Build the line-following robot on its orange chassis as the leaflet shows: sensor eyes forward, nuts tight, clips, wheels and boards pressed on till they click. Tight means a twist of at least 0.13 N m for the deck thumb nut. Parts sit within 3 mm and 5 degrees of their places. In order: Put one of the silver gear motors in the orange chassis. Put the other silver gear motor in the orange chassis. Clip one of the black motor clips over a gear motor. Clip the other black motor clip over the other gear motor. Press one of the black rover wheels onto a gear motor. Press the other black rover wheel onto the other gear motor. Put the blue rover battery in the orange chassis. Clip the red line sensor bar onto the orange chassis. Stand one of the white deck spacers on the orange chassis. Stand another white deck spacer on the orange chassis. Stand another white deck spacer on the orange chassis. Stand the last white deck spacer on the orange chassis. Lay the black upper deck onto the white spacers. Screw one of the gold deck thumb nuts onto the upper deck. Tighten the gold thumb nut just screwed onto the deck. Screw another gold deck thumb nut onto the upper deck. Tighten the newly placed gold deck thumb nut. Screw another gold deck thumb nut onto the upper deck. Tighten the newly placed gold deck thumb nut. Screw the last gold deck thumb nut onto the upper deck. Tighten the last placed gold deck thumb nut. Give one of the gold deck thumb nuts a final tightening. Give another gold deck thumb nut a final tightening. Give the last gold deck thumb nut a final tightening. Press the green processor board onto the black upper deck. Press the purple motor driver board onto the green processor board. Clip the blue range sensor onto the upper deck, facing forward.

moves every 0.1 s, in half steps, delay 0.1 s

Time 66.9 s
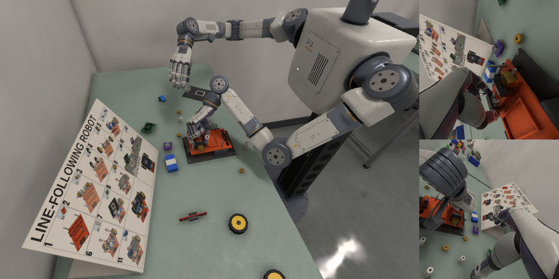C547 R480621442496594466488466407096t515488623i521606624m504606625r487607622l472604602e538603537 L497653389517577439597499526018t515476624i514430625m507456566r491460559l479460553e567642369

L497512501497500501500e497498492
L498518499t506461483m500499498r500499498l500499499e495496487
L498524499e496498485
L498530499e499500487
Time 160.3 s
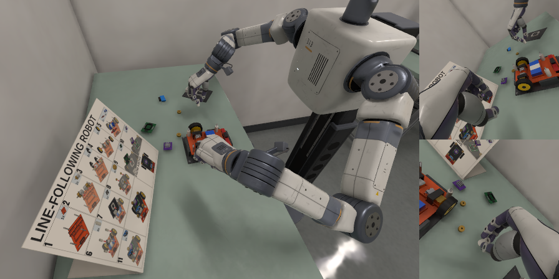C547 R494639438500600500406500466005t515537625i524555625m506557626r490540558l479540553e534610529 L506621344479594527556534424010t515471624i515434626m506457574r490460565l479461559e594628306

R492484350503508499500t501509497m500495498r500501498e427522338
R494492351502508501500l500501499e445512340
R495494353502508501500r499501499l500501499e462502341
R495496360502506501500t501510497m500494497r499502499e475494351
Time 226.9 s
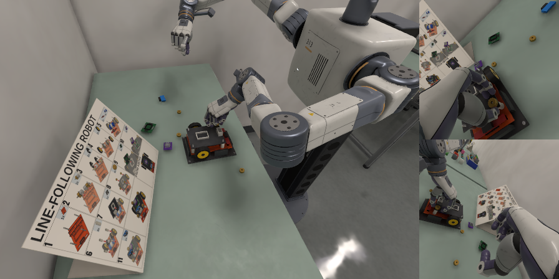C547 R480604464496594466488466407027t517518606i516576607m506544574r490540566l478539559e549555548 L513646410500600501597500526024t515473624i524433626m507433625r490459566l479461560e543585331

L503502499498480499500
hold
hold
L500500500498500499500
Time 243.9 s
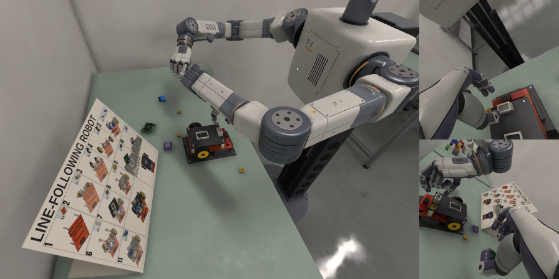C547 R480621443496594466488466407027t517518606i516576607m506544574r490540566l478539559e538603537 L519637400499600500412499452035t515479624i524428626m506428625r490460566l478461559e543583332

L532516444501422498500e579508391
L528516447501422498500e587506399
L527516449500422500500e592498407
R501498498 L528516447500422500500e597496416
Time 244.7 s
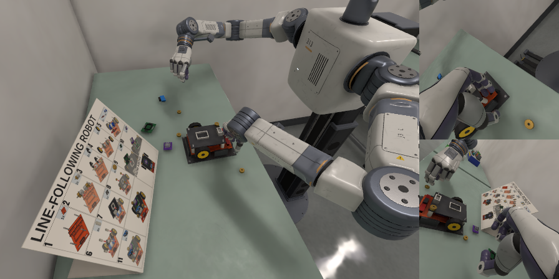C547 R480621443496594466488466407027t517518606i516576607m506544574r490540566l478539559e538603537 L532644378499600500506500400035t515479624i524428626m506428625r490460566l478461559e579583294

L532538438500428500500
L526546450500446500500
L516552474500472500500
L505542494
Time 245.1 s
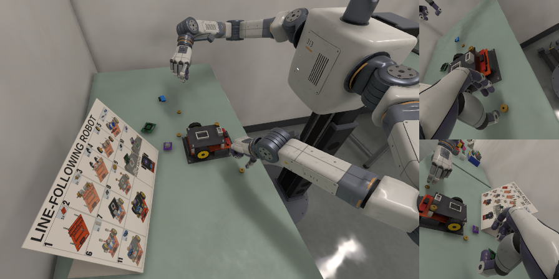C547 R480621442495594466488466407027t517518606i516576607m506544574r490540566l478539559e538603537 L538652366499600500548500412035t515479624i524428626m506428625r490460566l478461559e599583286

hold
L498504499
L500500500500500500500
hold
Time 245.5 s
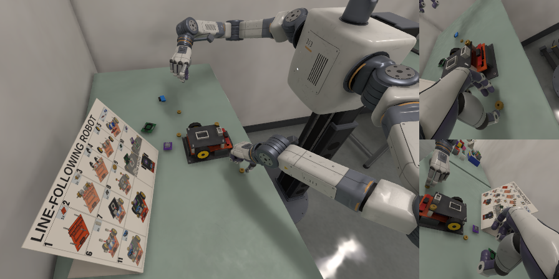C547 R480621443496594466488466407027t517518606i516576607m506544574r490540566l478539559e538603537 L538657366500600500549500413035t515479624i524428626m506428625r490460566l478461559e600585286

L500502500t500495500i500505500m500505500
L501516498
L501528498t500495500i500506500m500505500e492504503
L501534498t500496500i500506500m500505500
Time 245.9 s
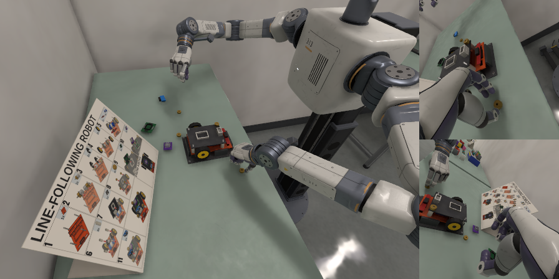C547 R480621443496594466488466407027t517518606i516576607m506544574r490540566l478539559e538603537 L538659366500600500549500413027t515474624i524433626m506432625r490460566l478461559e600585286

L499528497t500496500i500506500m500505500
L500518500t500496500i500506500m500505500
Lt500496500i500506500m500505500
Lt500496500i500506500m500505500
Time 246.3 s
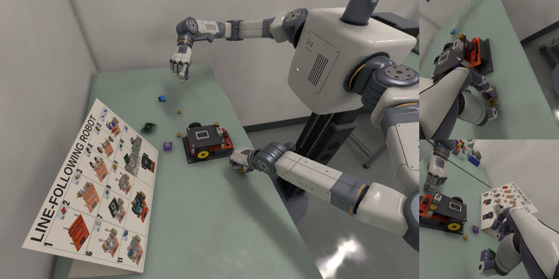C547 R480621443496594466488466407027t517518606i516576607m506544574r490540566l478539559e538603537 L538663366500600500549500413016t515470624i524440626m506438625r490460566l478461559e599587286

Lt500501500i500502500m500505500
Lt500496499i500502499m500501499
Lt501491497i499503498m500502498r500499498l501500499
Lt501486496i499505498m500503498r500500497l501500497
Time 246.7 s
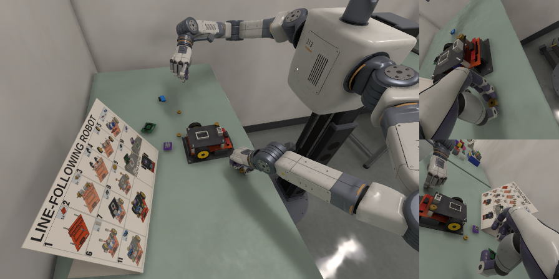C547 R480621443496594466488466407027t517518606i516576607m506544574r490540566l478539559e538603537 L538663366500600500549500413014t515470625i524442626m506440625r490460566l478461559e599587286

hold
Lt501489497i499506498m500505498r500500497
Lm500506497r500500497l500500498
Lr500500497l500500498
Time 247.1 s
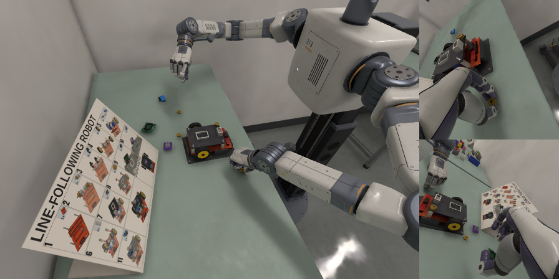C547 R480621443496594466488466407027t517518606i516576607m506544574r490540566l478539559e538603537 L538663366500600500549500413011t515468624i524442625m507440625r490460562l479460556e599587286

L500482500
L500456500r500500497l501499498
L492434503500484500500
L476426509500460500500r500499497l500499498
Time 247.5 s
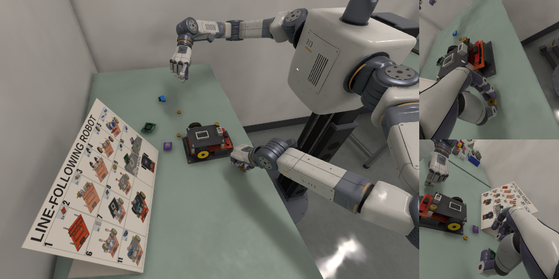C547 R480621443496594466488466407027t517518606i516576607m506544574r490540566l478539559e538603537 L538658366500600500550500413011t515468624i524443625m507440625r491460559l479460554e600585286

L463436514501438498500
L453454516500424500500e469518510
L451474517500418500500t502489497r499499499l500499499
L451484517500416500500
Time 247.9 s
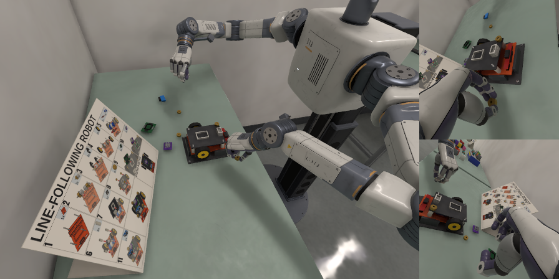C547 R480621443496594466488466407027t517518606i516576607m506544574r490540566l478539559e538603537 L530646368500600500583500444011t515468624i524443625m507440625r491459557l479459552e598584286

L453490516500416500500
L453492516500416500500m499505498r500498499l500500499
L455494517500416500500e401530559
L456494515498416499500e397520568
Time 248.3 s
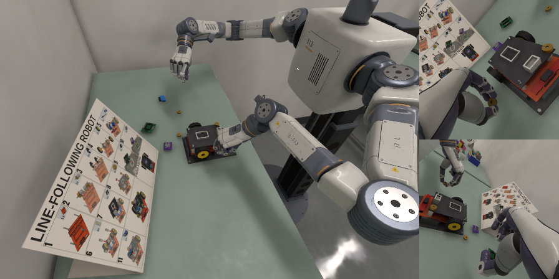C547 R480621443496594467488466407027t517518606i516576607m506544574r490540566l478539559e538603537 L520644372500600501600500500011t515468624i524443625m506440625r490458556l478458551e583592293

L459494514498416499500e401510574
L459494514498418499500e409512582
L458494516498418499500e412494584
L457494518497416497500e414466584
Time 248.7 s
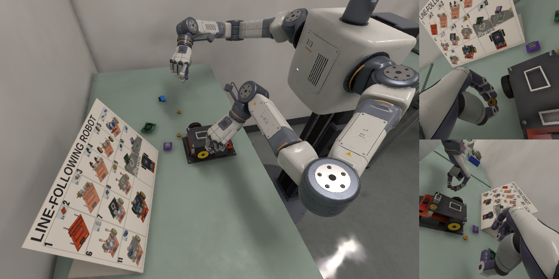C547 R480621443496594467488466407027t517518606i516576607m506544574r490540566l478539559e538603537 L511642374500600501583500556011t515468624i524443625m506440625r490457556l478458551e563595307

L455492517497416497500e419442589
L452492518499418497500e431432585
L448492518498418499500e441430588
Re500506500 L442492518498418499500e446432596
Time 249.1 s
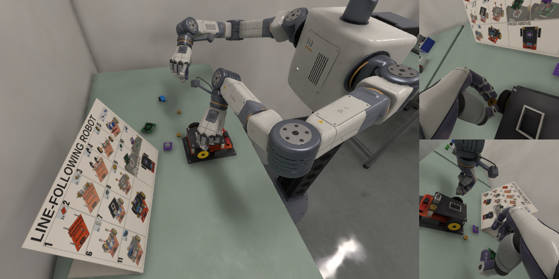C547 R480621443496594467488466407027t517518606i516576607m506544574r490540566l478539559e538602537 L502641378501600501537499593011t515468624i524443625m506440625r490457556l478458551e547585325

L444500517498430499500e458448589
L456512515500454500500e473476567
L474512510500476500500e487490538
L490508502e496498518
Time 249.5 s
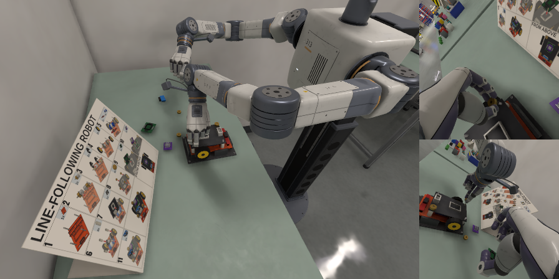C547 R480621443496594466488466407027t517518606i516576607m506544574r490540566l478539559e538603537 L491642382502600500494500600011t515468624i524443625m506440625r490457556l478458551e538575342

Le498500504
hold
L500500500499500502500
hold
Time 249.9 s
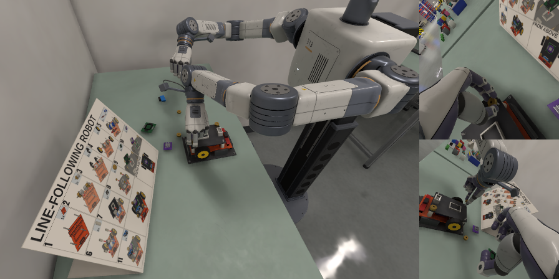C547 R480621443496594466488466407027t517518606i516576607m506544574r490540566l478539559e538603537 L491642381501600500492500600011t515468624i524443625m506440625r490457556l478458551e538575345

hold
L501504498502500501500
L499508497
L498508499
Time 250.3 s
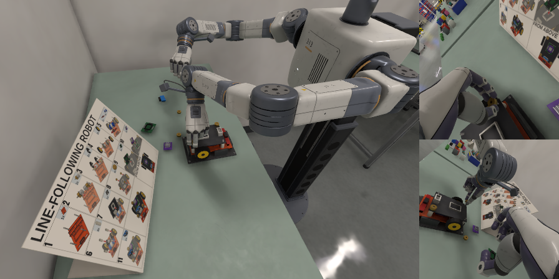C547 R480621443496594466488466407027t517518606i516576607m506544574r490540566l478539559e538603537 L491643381500600501492499600011t515468624i524443625m506440625r490457556l478458551e538575344

L500506500
L500504500
L500506500
L500506500
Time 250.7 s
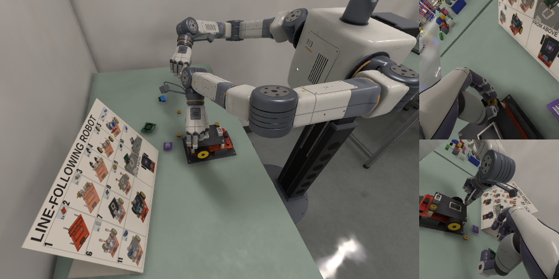C547 R480621443496594466488466407027t517518606i516576607m506544574r490540566l478539559e538603537 L491644381500600501492499600011t515468624i524443625m506440625r490457556l478458551e538576344

L500506500
hold
hold
hold
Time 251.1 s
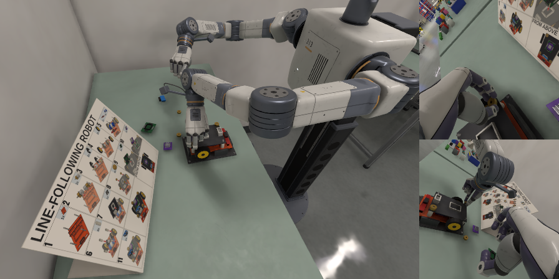C547 R480621443496594466488466407027t517518606i516576607m506544574r490540566l478539559e538603537 L491645381501600501492499600011t515468624i524443625m506440625r490457556l478458551e538577344

L499504502500546500500t501485495i498508497m500507497e505484478
L499506502499592502500t501484495
L500504500499612502500m500508497e524462436
L502502501500616500500
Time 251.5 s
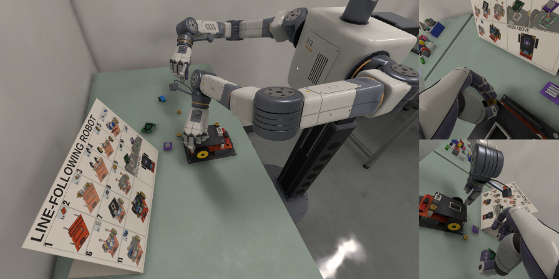C547 R480621443496594466488466407027t517518606i516576607m506544574r490540566l478539559e538602537 L490646382500600500533500594011t515467624i524443625m506440625r490457556l478458551e539574340

L502502501500614500500e539468421
L500502500500614500500
L503502499500614500500e554476417
L503500499502614501500
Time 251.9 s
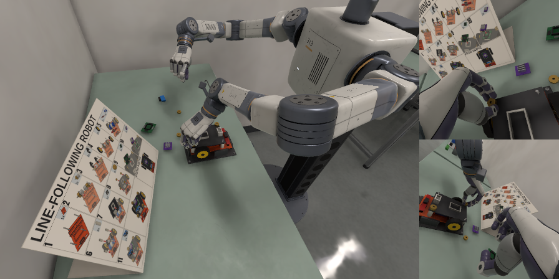C547 R480621443496594466488466407027t517518606i516576607m506544574r490540566l478539559e538602537 L491646382500600499592500540010t516467624i524443625m506441625r490457556l478458551e547567324

L501502498503608499500e548484441
L501502498503600499500
L501502498502584501500e519464487
L501502498502566501500
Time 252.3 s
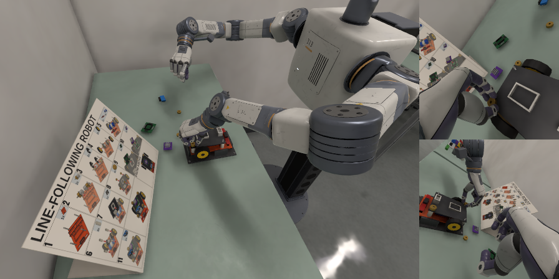C547 R480621443495594466488466407027t517518606i516576607m506544574r490540566l478539559e538603537 L491646382500600499594500467010t516467624i524443625m506440625r490457556l478458551e556563312

L500502500501552498500
L498502499501546498500
L498500499500544500500e507524485
L498502499502548501500
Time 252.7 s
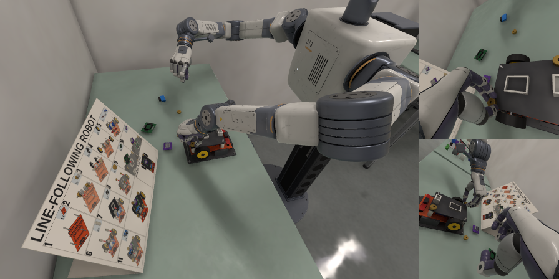C547 R480621443496594466488466407027t517518606i516576607m506544574r490540566l478539559e538603537 L491646382500600499575499434010t516467624i524443625m506441625r490457556l478458551e557557313

L499502497500554500500
L499502497500558500500t499484495
L498502499500560500500
L499502497500570500500
